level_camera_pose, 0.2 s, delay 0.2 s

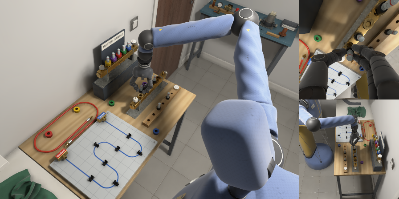R 39 955 924, -1 100 0, 100 1 0, 13, tips 0 -19 176, 15 17 178, -15 17 178. Camera 1118, 7 75 66, 100 -9 0
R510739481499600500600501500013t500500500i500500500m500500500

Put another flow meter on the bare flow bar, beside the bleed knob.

R509744481498600500600502500000t500516494i500486495m500489496
